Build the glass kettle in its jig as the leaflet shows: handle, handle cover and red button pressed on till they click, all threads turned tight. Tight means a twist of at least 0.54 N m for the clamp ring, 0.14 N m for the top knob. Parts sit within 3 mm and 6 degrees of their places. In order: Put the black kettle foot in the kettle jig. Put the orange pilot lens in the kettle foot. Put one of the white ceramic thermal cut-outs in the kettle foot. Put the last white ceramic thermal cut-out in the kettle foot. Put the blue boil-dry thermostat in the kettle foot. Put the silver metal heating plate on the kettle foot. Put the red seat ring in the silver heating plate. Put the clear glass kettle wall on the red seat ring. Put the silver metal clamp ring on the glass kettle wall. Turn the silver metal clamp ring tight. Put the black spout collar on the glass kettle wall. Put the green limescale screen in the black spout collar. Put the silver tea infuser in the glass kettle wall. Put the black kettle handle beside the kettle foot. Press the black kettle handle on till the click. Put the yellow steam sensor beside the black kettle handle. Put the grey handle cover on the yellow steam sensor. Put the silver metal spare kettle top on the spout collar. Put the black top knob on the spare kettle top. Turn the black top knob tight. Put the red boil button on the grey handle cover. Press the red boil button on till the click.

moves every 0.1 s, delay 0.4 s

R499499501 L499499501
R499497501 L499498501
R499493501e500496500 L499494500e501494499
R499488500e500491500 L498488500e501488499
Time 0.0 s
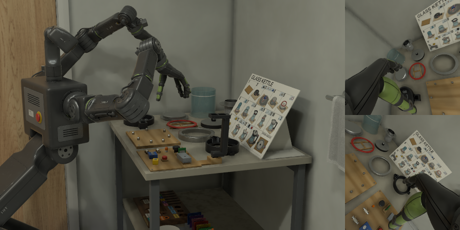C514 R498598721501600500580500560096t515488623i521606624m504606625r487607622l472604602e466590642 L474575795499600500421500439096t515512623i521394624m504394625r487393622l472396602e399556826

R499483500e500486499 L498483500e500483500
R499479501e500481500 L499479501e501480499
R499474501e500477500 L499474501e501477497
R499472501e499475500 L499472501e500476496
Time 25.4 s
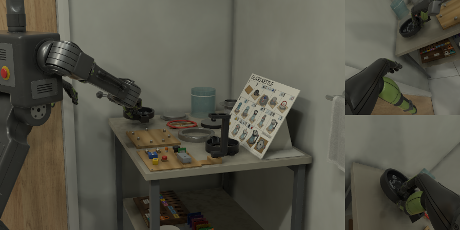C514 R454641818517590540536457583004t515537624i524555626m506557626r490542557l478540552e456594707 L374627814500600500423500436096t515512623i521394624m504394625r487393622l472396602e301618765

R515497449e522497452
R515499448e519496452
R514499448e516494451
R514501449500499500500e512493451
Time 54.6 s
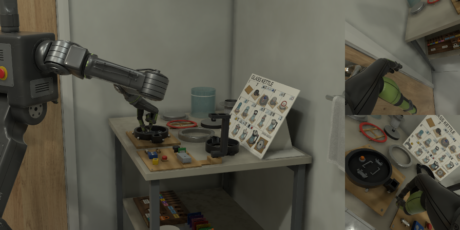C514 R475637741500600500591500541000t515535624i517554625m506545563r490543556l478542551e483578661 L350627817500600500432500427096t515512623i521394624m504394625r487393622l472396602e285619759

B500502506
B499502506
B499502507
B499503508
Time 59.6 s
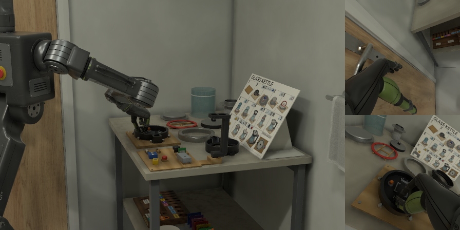C514 R467647773508598517595488528000t516535625i517554625m506545563r490543556l478542551e473590691 L336627816499600500438500421096t515512623i521394624m504394625r487393622l472396602e275619753

Rt500501500i500499500
Rt500498500i500502500
R500499499t500496500i499504500
Rt500496500
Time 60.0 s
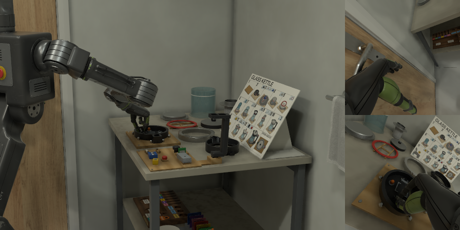C514 R467647774508599514595488528000t516535625i517554625m506545563r490543556l478542551e472590692 L336627817499600500438500421096t515512623i521394624m504394625r487393622l472396602e275619753

hold
Rt500497500
Ri500501500
Rt501498500
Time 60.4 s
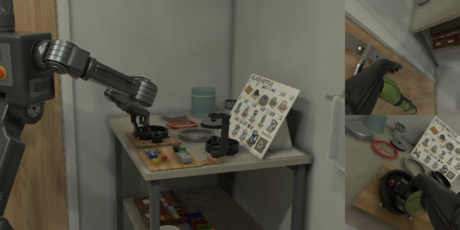C514 R467647774508599514595488528002t516533625i517556626m506545563r490543556l478542551e472590692 L335627817499600500438500421096t515512623i521394624m504394625r487393622l472396602e275619753

Rt501498500
R500499500
hold
R500499500
hold
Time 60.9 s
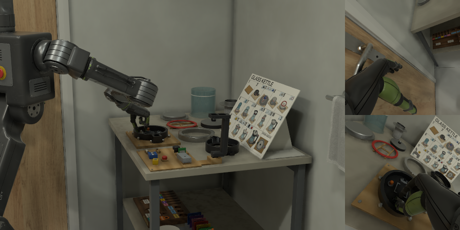C514 R467647774508599514595488528006t516531625i516559626m506545563r490543556l478542551e472590692 L335627817499600500438500421096t515512623i521394624m504394625r487393622l472396602e275619753

R500494499
R501486497
R503481491499500500500t499498500i499505500m500499505r500498503l500499504e507489494
R506481481t499500500m500499504r500498506l500499503e511485486
R510484467498500501500m500499508r500499504l501498506
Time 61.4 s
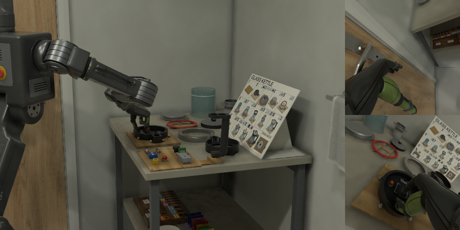C514 R467647774508599514595488528007t516530625i516559626m506545563r490543556l478542551e472590692 L335627817499600500438500421096t515512623i521394624m504394625r487393622l472396602e275619753

R514490455496500502500t499501500m500500504r500500503l500499502
R517494449496500503500t499501500m500501504r500500502l500500502
R518496447496500503500m500500502l500500502
R517499446496500503500m500500502r500500502
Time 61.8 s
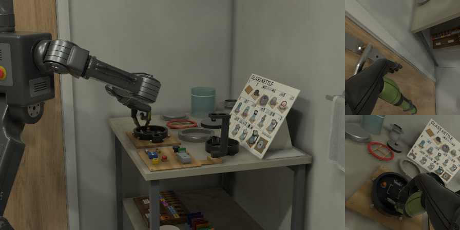C514 R469640768508599513595488528010t516528625i515563626m506544567r490541560l478541554e475586689 L335627817499600501438500421096t515512623i521394624m504394625r487393622l472396602e275619753

R517503447496501502500m500500502r500500502
R516508450496501502500m500500502r500500502l501500502
R514512454496500502500m500500502r500500502
R511511462497500502500
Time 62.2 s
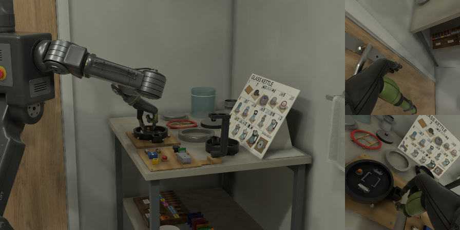C514 R476638746504600507596494529009t515529625i515564626m506544571r490541562l478540557e481578670 L336627816499600500438500421096t515512623i521394624m504394625r487393622l472396602e275619753

R508508473498500502500r500499501l500499501
R504504484r500499501
R502501493
hold
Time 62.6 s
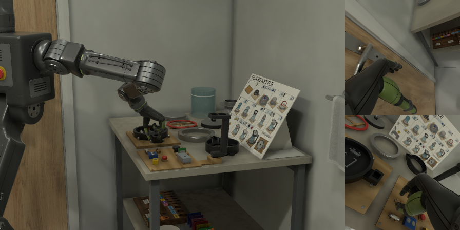C514 R483642725501600501596498528009t515529625i515564626m506544574r490541565l479540559e481568651 L336627816499600500438500421096t515512623i521394624m504394625r487393622l472396602e275619754

hold
hold
hold
hold
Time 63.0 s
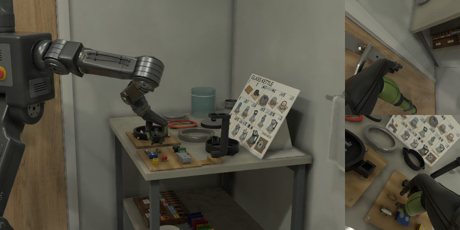C514 R485644720500600500596500528009t515529625i515564626m506544574r490540566l478539560e479564645 L336627816499600500438500421096t515512623i521394624m504394625r487393622l472396602e275619754

R498499501
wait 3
R500503502
R501509505
R501513506
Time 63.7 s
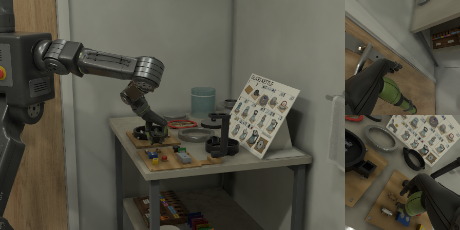C514 R485644720500600500596500528009t515529625i515564626m506544574r490540566l478539560e480564646 L336627816499600500438500421096t515512623i521394624m504394625r487393622l472396602e275619754

R501514506
R501513504
R499511501
hold
